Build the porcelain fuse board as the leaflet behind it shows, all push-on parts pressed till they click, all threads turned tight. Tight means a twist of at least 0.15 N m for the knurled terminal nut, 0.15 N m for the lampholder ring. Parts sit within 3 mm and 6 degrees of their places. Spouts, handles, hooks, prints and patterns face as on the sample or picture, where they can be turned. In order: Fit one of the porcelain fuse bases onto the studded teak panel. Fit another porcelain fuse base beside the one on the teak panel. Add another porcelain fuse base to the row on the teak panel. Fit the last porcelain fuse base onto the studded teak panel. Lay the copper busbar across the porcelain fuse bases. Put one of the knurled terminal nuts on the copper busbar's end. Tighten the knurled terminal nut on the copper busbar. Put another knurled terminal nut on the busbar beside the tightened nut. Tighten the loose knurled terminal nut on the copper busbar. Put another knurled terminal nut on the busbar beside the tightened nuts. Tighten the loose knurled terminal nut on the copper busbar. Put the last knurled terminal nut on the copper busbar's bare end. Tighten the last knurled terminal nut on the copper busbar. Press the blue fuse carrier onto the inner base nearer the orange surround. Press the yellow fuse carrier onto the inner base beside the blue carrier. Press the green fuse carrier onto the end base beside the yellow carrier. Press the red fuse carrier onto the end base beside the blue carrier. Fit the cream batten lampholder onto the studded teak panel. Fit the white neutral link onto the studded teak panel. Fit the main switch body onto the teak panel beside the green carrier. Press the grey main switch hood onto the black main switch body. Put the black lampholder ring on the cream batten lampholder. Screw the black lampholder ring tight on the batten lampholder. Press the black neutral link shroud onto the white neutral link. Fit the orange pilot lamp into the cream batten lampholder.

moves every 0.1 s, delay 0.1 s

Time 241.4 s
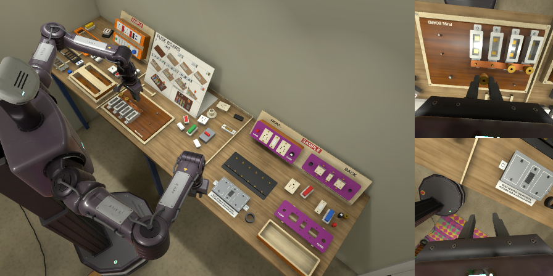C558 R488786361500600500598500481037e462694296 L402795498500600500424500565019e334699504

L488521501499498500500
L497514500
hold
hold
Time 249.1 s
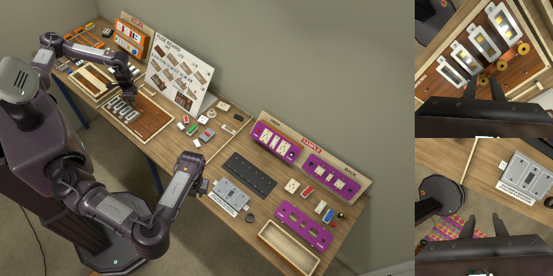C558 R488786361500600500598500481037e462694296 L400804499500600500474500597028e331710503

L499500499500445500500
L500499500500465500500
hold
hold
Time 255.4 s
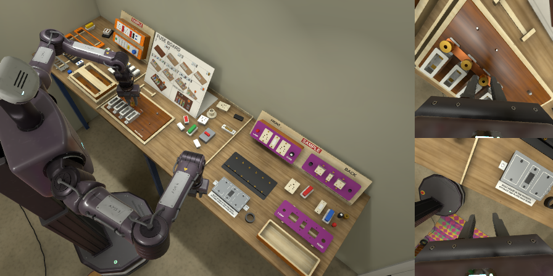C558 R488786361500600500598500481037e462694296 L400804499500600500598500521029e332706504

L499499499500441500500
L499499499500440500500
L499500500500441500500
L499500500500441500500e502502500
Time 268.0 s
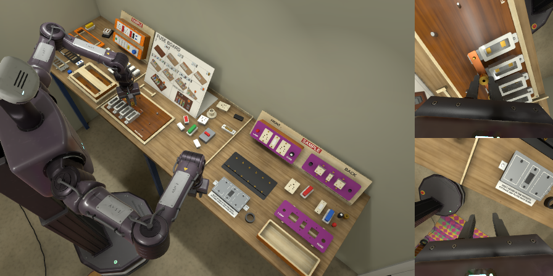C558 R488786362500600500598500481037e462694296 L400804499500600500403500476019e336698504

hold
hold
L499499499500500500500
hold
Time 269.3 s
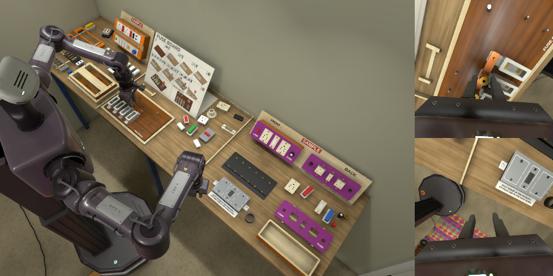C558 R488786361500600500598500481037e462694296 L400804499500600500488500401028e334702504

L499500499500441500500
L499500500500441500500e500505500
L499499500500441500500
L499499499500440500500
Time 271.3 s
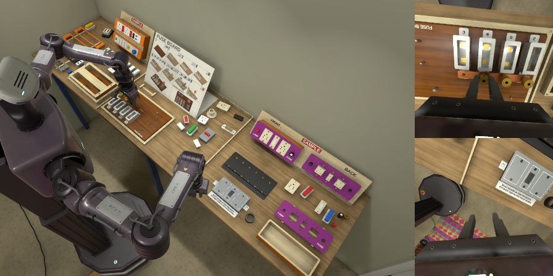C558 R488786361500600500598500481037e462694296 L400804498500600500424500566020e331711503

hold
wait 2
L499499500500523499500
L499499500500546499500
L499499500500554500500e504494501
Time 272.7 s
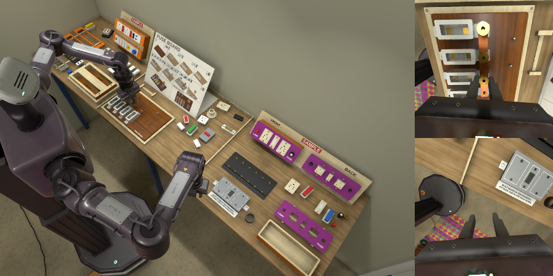C558 R488786361500600500598500481037e462694296 L400805498500600500586500551020e332707504

L499499500501526500500
L499499500501520500500
L499499500500518500500
L499499500500517500500
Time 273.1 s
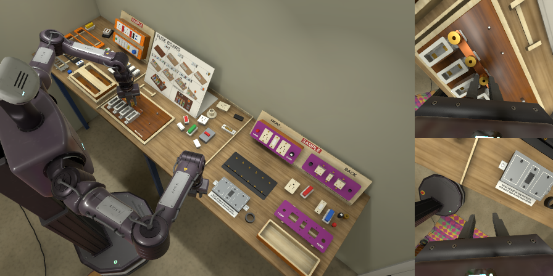C558 R488786361500600500598500481037e462694296 L400805498500600500599500513020e332707504

L499499500500520500500
L499499500500533500500e504496500
L499499500500545500500
L499499500500538500500
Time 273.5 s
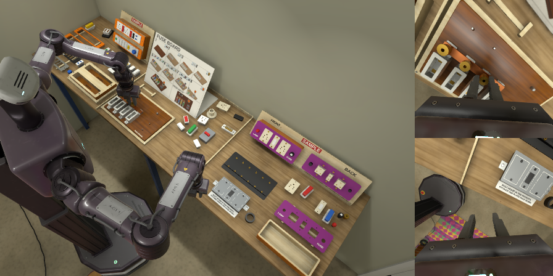C558 R488786361500600500598500481037e463693296 L400805498500600500596500471020e333705504

L499499500500526500500
L499499500500520499500
L499499500500518499500
L499499500500518500500
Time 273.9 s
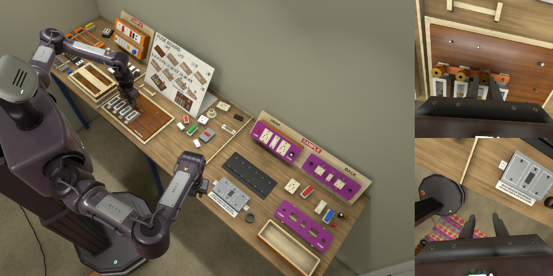C558 R488786361500600500598500481037e462693296 L400805498500600500577500436020e333705504

L499499500500518500500e506494501
L499499500500518500500
L499499500500518500500
L499499500500518500500
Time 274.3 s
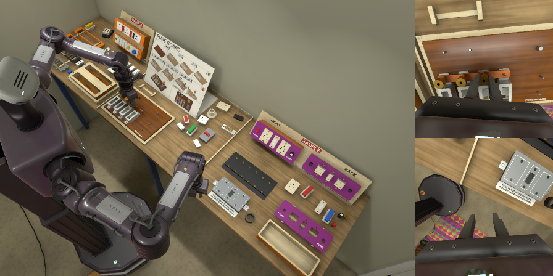C558 R488786361500600500598500481037e462694296 L400805498499600500556500417020e334703504

L499499500500518499500
L499499500500518499500
L499499500500520500500
L499498500500533500500
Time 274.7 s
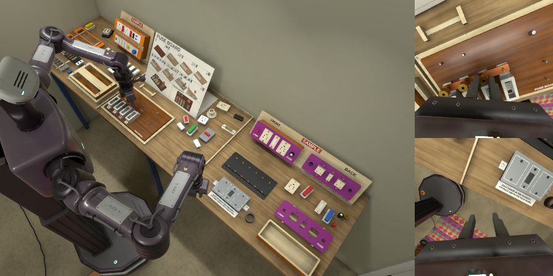C558 R488786361500600500598500481037e462694296 L400805498500600500531500405020e334703504

L499498500500544500500
L499498500500538500500
L499498500500526500500
L499499500500500500500
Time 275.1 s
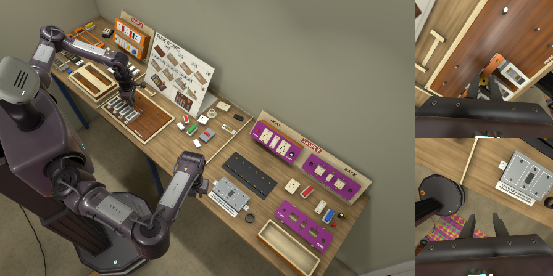C558 R488786361500600500598500481037e462694296 L400805498500600500478500402020e334702504

hold
hold
hold
hold
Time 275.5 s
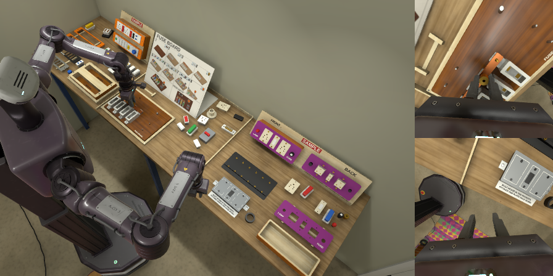C558 R488786361500600500598500481037e462694296 L400805498499600500482500402019e334702504

L499499500500499500510
L499499500500499500509
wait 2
L499500499500500500500
hold
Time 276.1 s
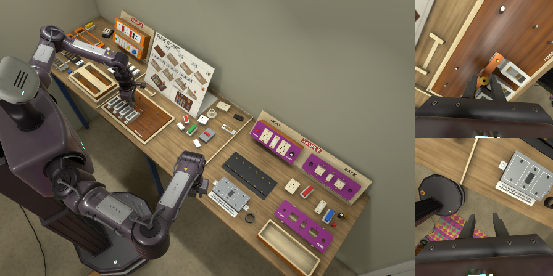C558 R488786361500600500598500481037e462694296 L400805499500600500482500402028e334702504

hold
L499498499
L499492499
L502485500500499499500
L519480502500491499500
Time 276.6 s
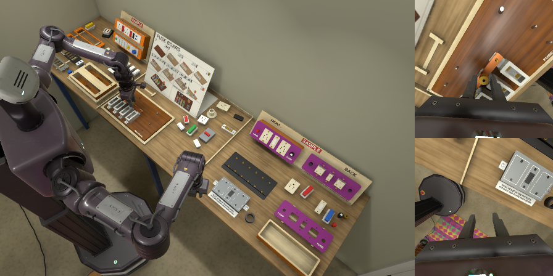C558 R488786361500600500598500481037e462694296 L400803498500600500483500402028e333701504

L538479504500481500503
L553487505500475500500
L558496505501472500500
L548499503501477500500
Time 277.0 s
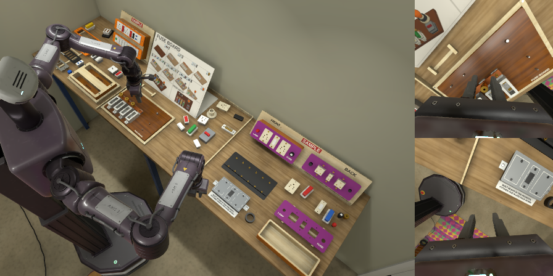C558 R488786361500600500598500481037e462694296 L418796501500600500512500401028e352701502

L533499502500484500500e537500490
L515499501500492500500e521499495
hold
hold
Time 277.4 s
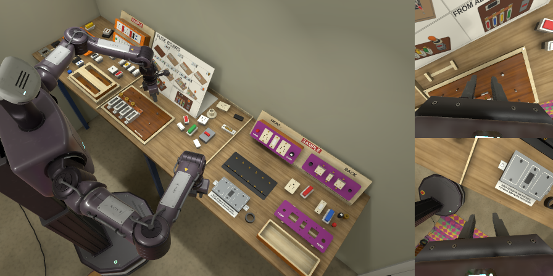C558 R488787361500600500598500481037e462695296 L431796501500600500532500405031e361701500

L498499501500500499500
hold
hold
hold
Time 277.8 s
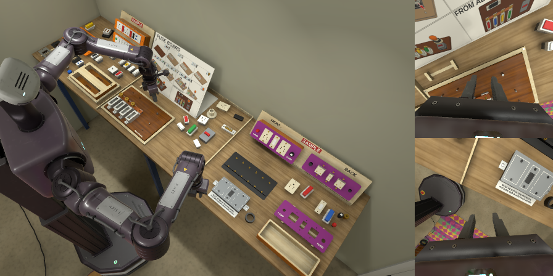C558 R488786361500600500598500481037e462695296 L430796501500600500532500405031e361701500

hold
B500499500
B503493497
B508482491
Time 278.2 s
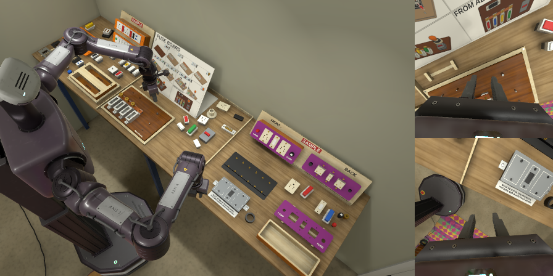C558 R488786361500600500598500481037e463695295 L431796501501600500532500405031e362701499

B514468485
B518457481
B520450478
B521447476
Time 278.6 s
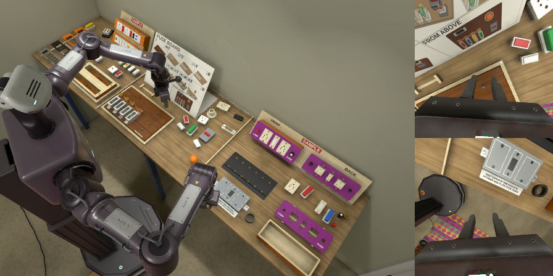C558 R504787343500600500597500475037e474695278 L454796486500600500527500404031e385701488

B521448476
B520452478
B516461482
B512472486
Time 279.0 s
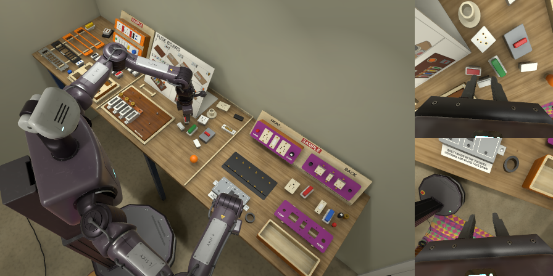C558 R520787319500600501595501469037e486695258 L480796465500600500520500402031e410701473

B506484492
B503493496
B506490495
B514479489
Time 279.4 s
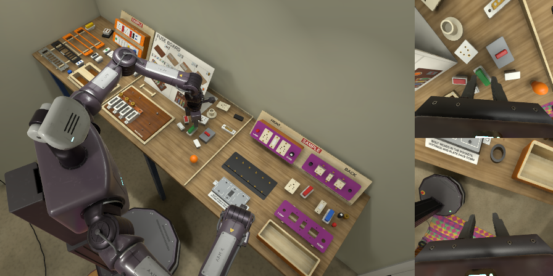C558 R523786314500600500594500467037e489695252 L486796461501600500518500402031e417701469

B522465483
B527455479
B530449476
B530449475
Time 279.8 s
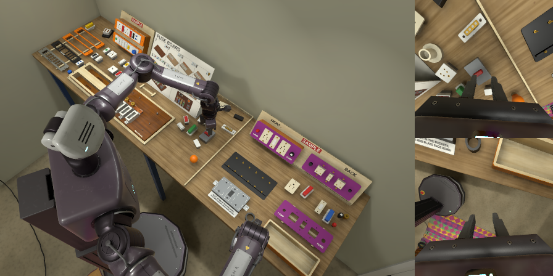C558 R540787293499600500592501461037e501695235 L513796442500600500512500401031e444701455

B528453477
B524460481
B518469485
B511481490
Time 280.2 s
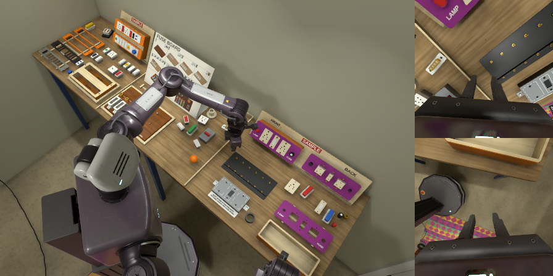C558 R554787272500600501590501456037e511695216 L535796422500600500506500400031e467701440

B505492495
B506493496
B514484491
B523472485
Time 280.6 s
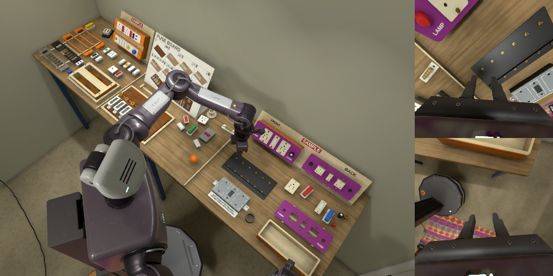C558 R556785268501600500589499454037e514695211 L540796419501600499504499400031e474701436

B531462480
B535455476
B537453475
B535455476
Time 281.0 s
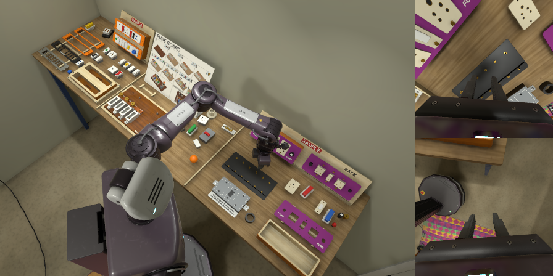C558 R574787244499600501585501448037e526695192 L569797395500600500497500400031e503701418

B531461479
B525469483
B517480489
B507491495
